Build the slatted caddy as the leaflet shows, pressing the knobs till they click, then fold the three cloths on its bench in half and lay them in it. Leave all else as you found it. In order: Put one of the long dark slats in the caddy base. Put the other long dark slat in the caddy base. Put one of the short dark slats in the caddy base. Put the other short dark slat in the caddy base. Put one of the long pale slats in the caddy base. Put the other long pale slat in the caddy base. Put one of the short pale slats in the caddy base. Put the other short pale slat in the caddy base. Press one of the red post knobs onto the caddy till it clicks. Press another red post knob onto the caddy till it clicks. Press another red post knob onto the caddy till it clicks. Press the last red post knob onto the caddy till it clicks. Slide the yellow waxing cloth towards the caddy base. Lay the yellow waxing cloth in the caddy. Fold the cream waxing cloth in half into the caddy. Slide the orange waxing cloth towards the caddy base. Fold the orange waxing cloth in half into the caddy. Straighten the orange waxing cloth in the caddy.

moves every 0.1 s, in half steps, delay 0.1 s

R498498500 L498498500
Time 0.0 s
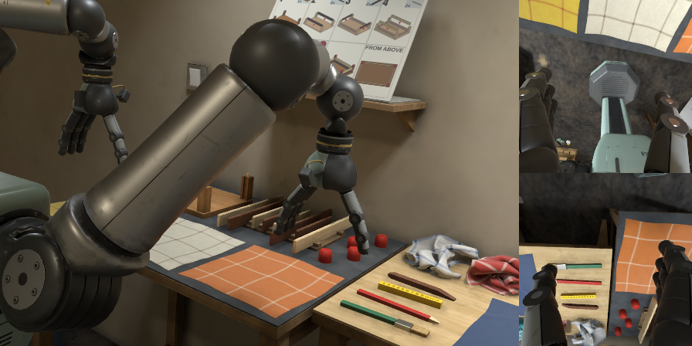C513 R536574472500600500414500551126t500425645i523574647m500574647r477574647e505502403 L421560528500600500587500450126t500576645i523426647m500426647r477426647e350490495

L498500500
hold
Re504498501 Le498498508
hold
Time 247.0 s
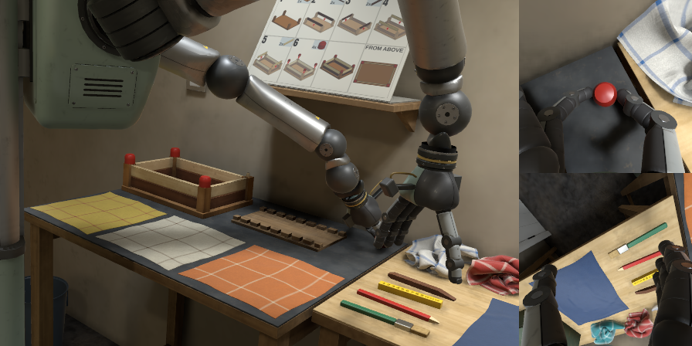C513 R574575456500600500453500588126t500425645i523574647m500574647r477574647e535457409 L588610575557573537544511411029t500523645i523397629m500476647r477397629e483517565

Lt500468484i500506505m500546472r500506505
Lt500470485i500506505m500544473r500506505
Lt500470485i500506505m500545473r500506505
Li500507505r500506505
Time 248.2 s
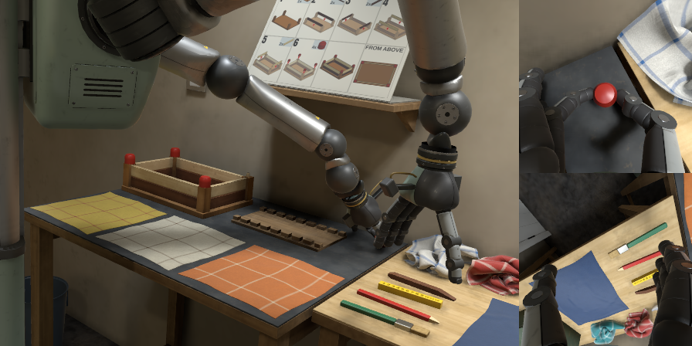C513 R574575456500600500453500588126t500425645i523574647m500574647r477574647e535457409 L588610575557573537544511411024t500521644i523419644m500479646r477414641e483517565

hold
hold
L487484495i500501500r500504502
L476470488
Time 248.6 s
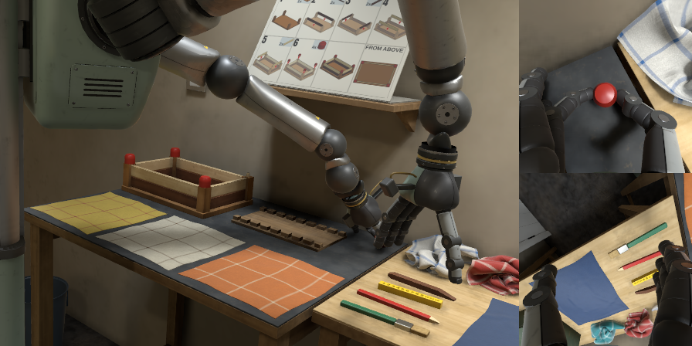C513 R574575456500600500453500588126t500425645i523574647m500574647r477574647e535457409 L588610575557573537544511411024t500521644i523421645m500479646r477419644e483516567

L464462486
L456460486
L450464493
L447474500
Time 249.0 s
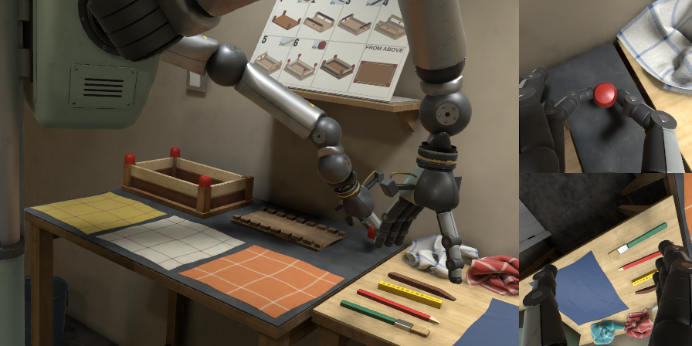C513 R574575456500600500453500588126t500425645i523574647m500574647r477574647e535457408 L580602572557573537544511411024t500521644i523422645m500479646r477422645e480508579

L441478507500498502500
L434480512
L430484517
L430486521
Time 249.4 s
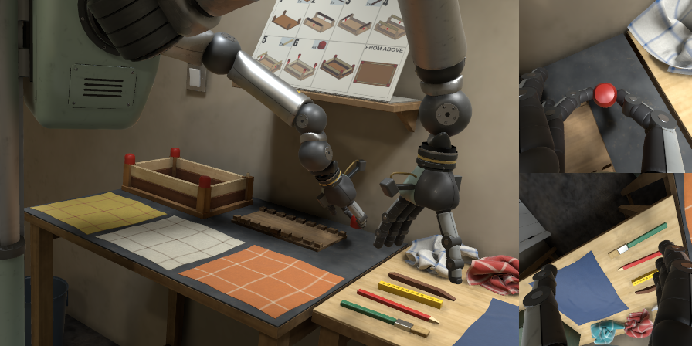C513 R574575456500600500453500588126t500425645i523574647m500574647r477574647e535457408 L567597573557573537544511411024t500521644i523422645m500479646r477422645e474503591

L428484527500498500500
L430486529
L431486532
L435484532500498500500
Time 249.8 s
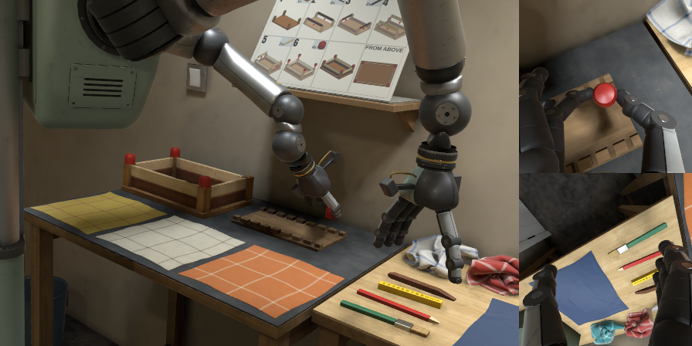C513 R574575456500600500453500588126t500425645i523574647m500574647r477574647e535457408 L552595579556573538545511411024t500521644i523422645m500479646r477422645e465500602

L439484535
L442482538
L446478539500498500500
L448478539
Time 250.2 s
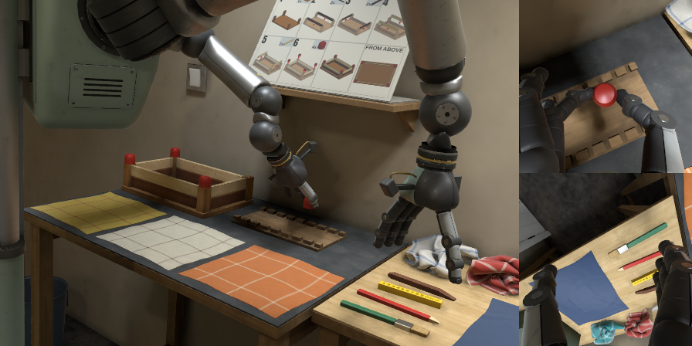C513 R574575456500600500453500588126t500425645i523574647m500574647r477574647e536457408 L541591586556573538546511412024t500521644i523422645m500479646r477422645e458497609

L448476541500498502500
L447474543
L445476543500498500500
L447478543498496500500
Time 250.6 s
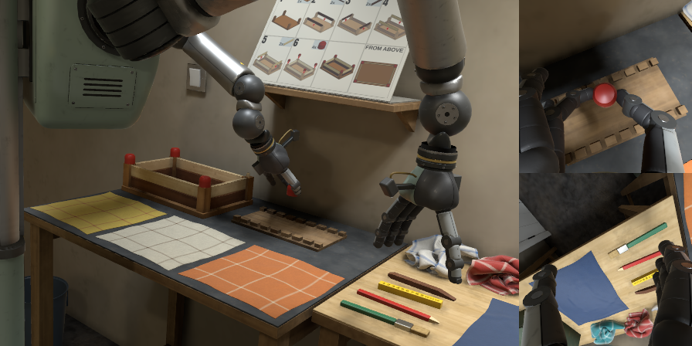C513 R574575456500600500453500588126t500425645i523574647m500574647r477574647e536457408 L530586595555574539547511412024t500521644i523422645m500479646r477422645e446492618

L449482544
L449484544500498500500
L451490544
L453494545500498500500
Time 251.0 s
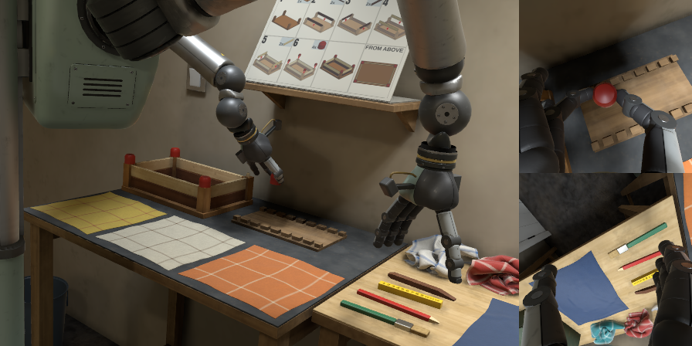C513 R573574456500600500453500588126t500425645i523574647m500574647r477574647e536457409 L517582606554574540549511413024t500521644i523422645m500479646r477422645e427489625

L454496549
L457498552500498500500
L462498557
L463498561e435496508
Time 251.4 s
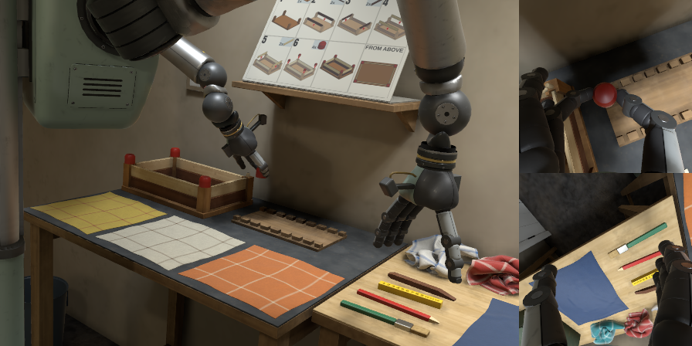C513 R573574456500600500453500588126t500425645i523574647m500574647r477574647e536457409 L508582617554574540550511414024t500521644i523422645m500479646r477422645e411489628

L467498562
L474500562500498500500
L481504555
L485506548
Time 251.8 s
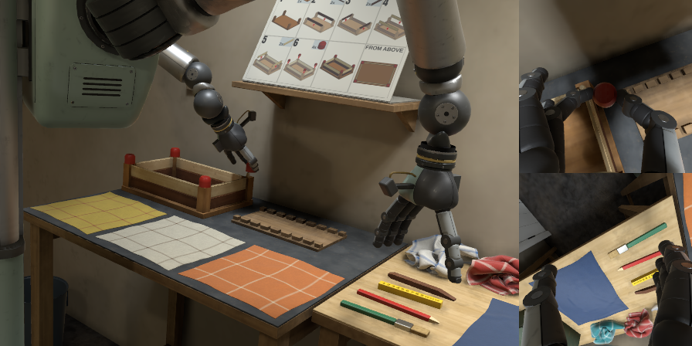C513 R573574457500600500453500588126t500425645i523574647m500574647r477574647e536457409 L502582631553574541551511414024t500521644i523422645m500479646r477422645e400489628

L490508537
L494510527
L497506514
hold
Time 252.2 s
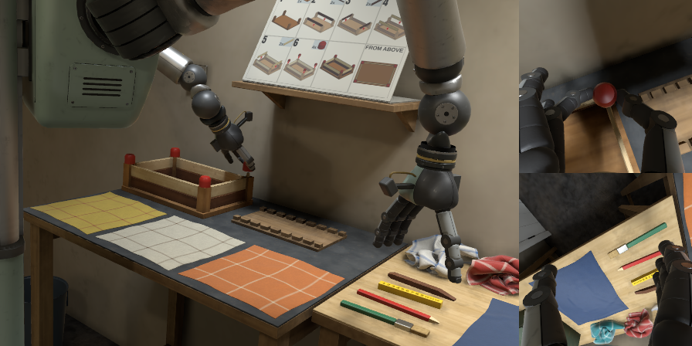C513 R573574457500600500453500588126t500425645i523574647m500574647r477574647e536457409 L500584639553574541551511414024t500521644i523422645m500479646r477422645e397490628

hold
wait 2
L498498498
L501498496
hold
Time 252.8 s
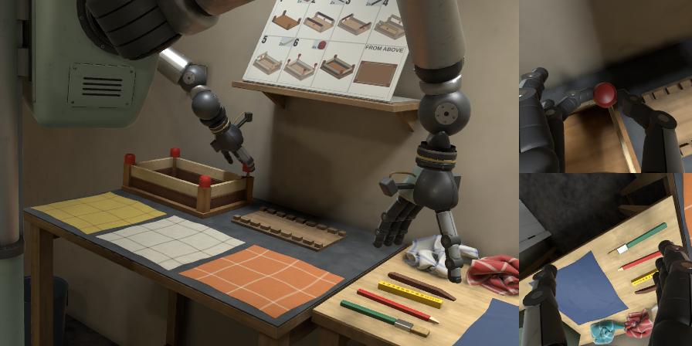C513 R573574457500600500453500588126t500425645i523574647m500574647r477574647e536457409 L500584639553574541551511414024t500521644i523422645m500479646r477422645e397490628

hold
hold
L498500498500500498500
L498502500
L498504502498500498500
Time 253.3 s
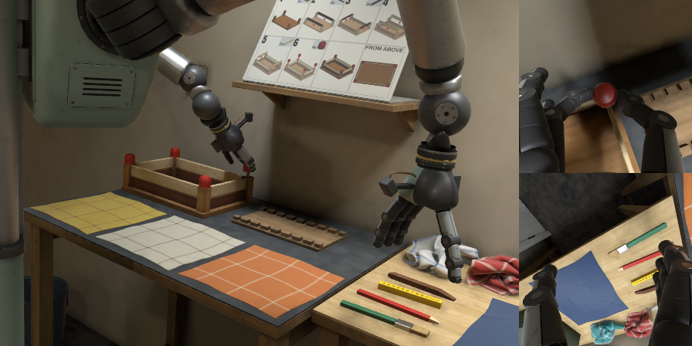C513 R573574457500600500453500588126t500425645i523574647m500574647r477574647e536457409 L500585639554574541551510414024t500521644i523422645m500479646r477422645e397490628

L500506502499500496500
L498506500
L498504500
L498504500
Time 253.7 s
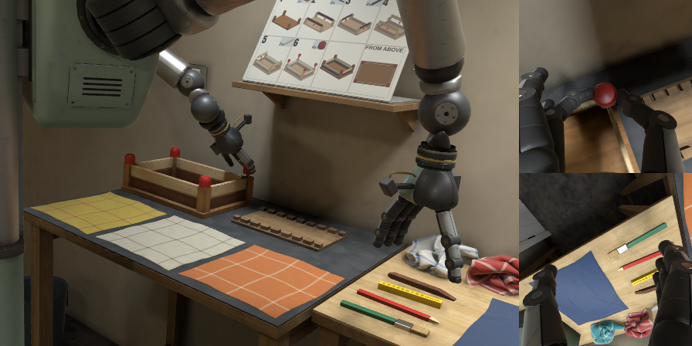C513 R573574457500600500453500588126t500425645i523574647m500574647r477574647e536457409 L500586639555573541551509414024t500521644i523422645m500479646r477422645e397491628

L498504498
L498504498
L498506500
L498506500
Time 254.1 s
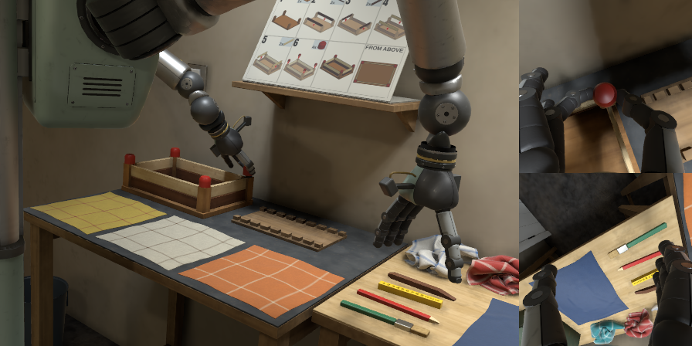C513 R573574457500600500453500588126t500425645i523574647m500574647r477574647e536457409 L501587639555573541551509414024t500521644i523422645m500479646r477422645e397491628

L498506498
L498504498
L498506498
L498508498
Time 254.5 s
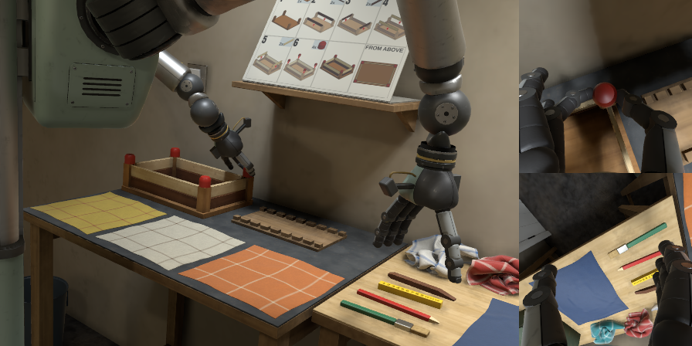C513 R573574456500600500453500588126t500425645i523574647m500574647r477574647e536457409 L501588639555573541551509415024t500521644i523422645m500479645r477422645e398492628

L498498500500500500500
hold
hold
hold
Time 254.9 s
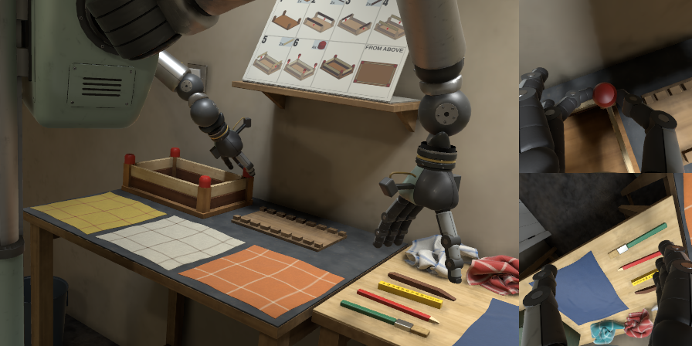C513 R574575457500600500453500588126t500425645i523574647m500574647r477574647e536457409 L501588639555573541551509415024t500521644i523422645m500479646r477422645e398492628

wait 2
L498500498
hold
L498502498
L498504498
hold
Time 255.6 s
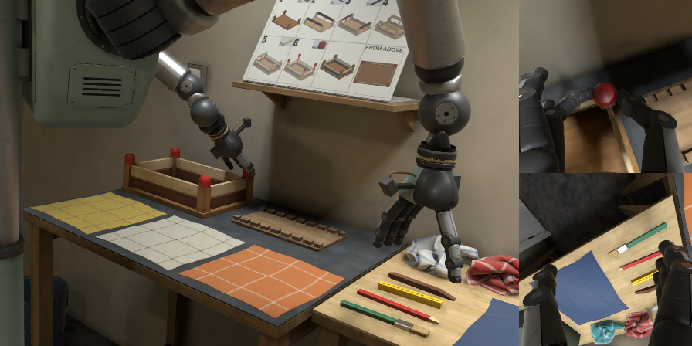C513 R573574456500600500453500588126t500425645i523574647m500574647r477574647e536457409 L501588639555572541551509415024t500521644i523422645m500479646r477422645e398492628

L498506500
hold
L496508499
L498510500
hold
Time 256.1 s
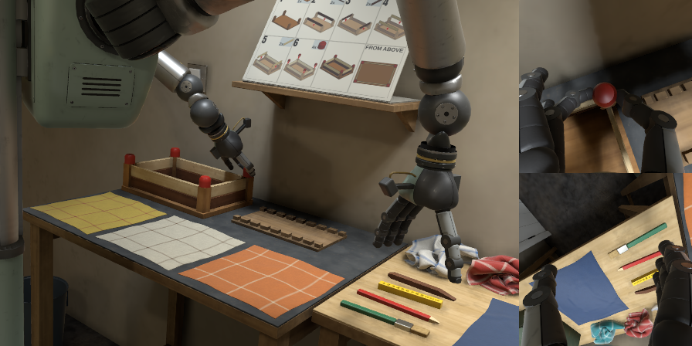C513 R573574456500600500453500588126t500425645i523574647m500574647r477574647e536457409 L501588639556572541551509415024t500521644i523422645m500479645r477422645e398492628

L496512499t500471486m500545472
hold
L496514499
L496516499
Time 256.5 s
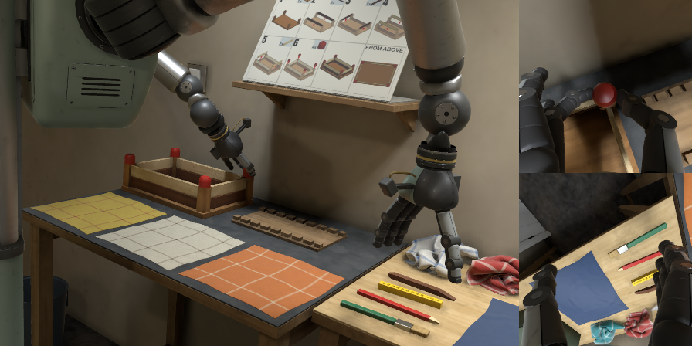C513 R573574456500600500453500588126t500425645i523574647m500574647r477574647e536457409 L501589639556572541551509415024t500521644i523422645m500479645r477422645e398492628

hold
L496516499
hold
L496518499t500470485m500545473
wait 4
L496514499
L496510499
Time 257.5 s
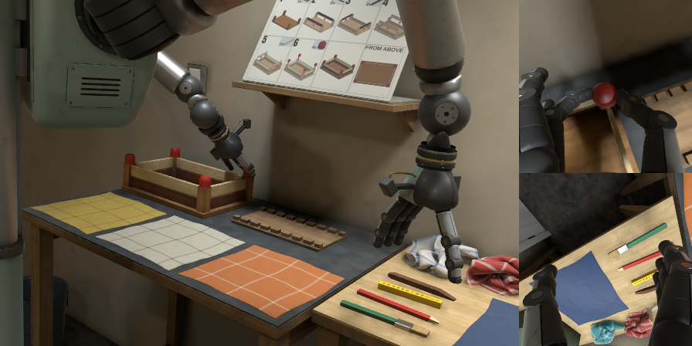C513 R573574456500600500453500588126t500425645i523574647m500574647r477574647e536457409 L501589639556572542552509415024t500520643i523422645m500478645r477422645e398492628

L496506499
L496502499
L496500499
L496496499
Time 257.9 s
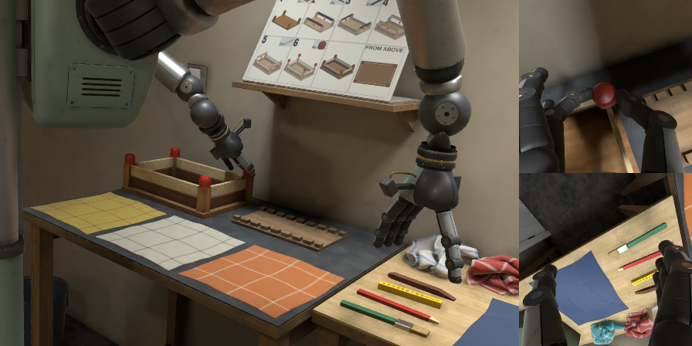C513 R574575456500600500453500588126t500425645i523574647m500574647r477574647e536457409 L501589639555572541551509415024t500520643i523422645m500479646r477422645e398492628

hold
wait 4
L498496498
L498494498
hold
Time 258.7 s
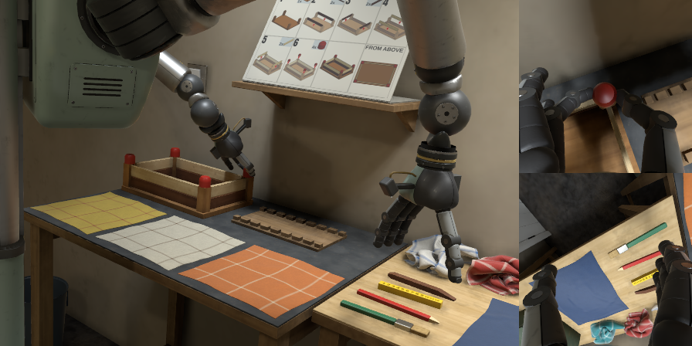C513 R574574457500600500453500588126t500425645i523574647m500574647r477574647e536457409 L501589639555573541551509415024t500521644i523422645m500479646r477422645e398492628

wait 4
L496496499t500484494m500525490
L496500499t500499500m500501500
Lt500501500m500499500
hold
L498500500t500500499
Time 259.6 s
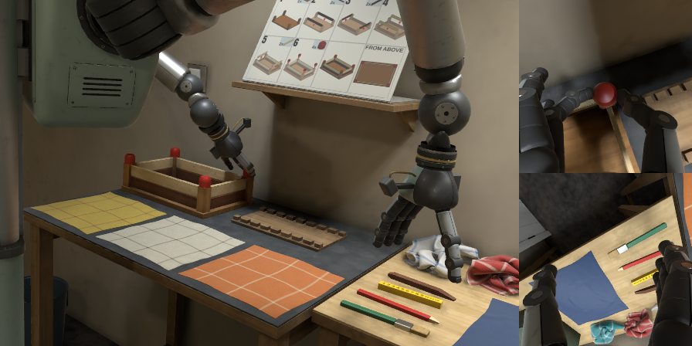C513 R573574456500600500453500588126t500425645i523574647m500574647r477574647e536457409 L501588639555572541551509415028t500523644i523422645m500477646r477422645e397492628

Lt500500499m500500499
Lt500504500i500498499m500496500r500498499
Lt500508500i500488494m500492500r500487493
Lt500510501i500486492m500493501r500482489
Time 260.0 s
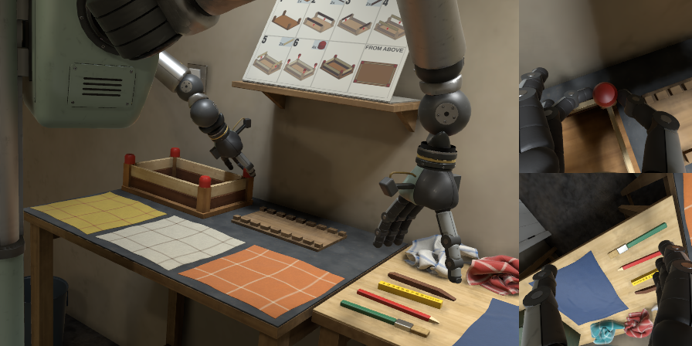C513 R573574457500600500453500588126t500425645i523574647m500574647r477574647e536457409 L501589639555573541551509415032t500525644i523421644m500475646r477421645e398492628

Lt500506501i500486492m500496501r500482488
L498496498i500487491r500487491
L491482494i500489492r500491493
L484468488i500492493
